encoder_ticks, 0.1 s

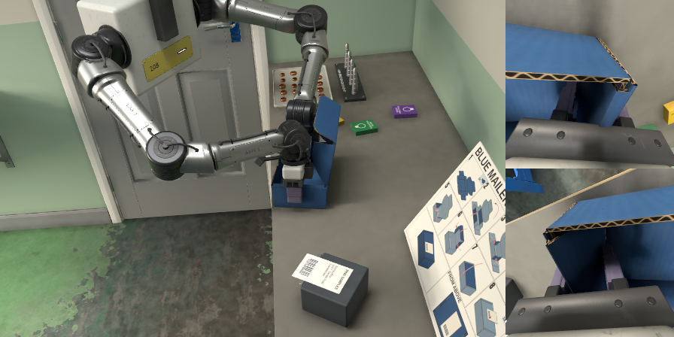R joints 61 17 -73 74 52 -94 27, 598 -97 861, 8 -16 -98, -42 89 -17, 34. L joints 81 20 -111 87 83 -76 96, 509 89 843, -7 15 -99, -42 89 17, 34. Torso joints 360. Base. Camera 1242 -997 1776, -53 61 -59, 80 59 -11
2743,2238,1220,2886,2644,978,2357,34,2968,2271,788,3043,2991,1187,3143,34,360,0,0,2048

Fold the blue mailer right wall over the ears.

2735,2243,1217,2871,2638,994,2344,22,2960,2270,782,3041,2986,1192,3144,34,359,0,0,2048
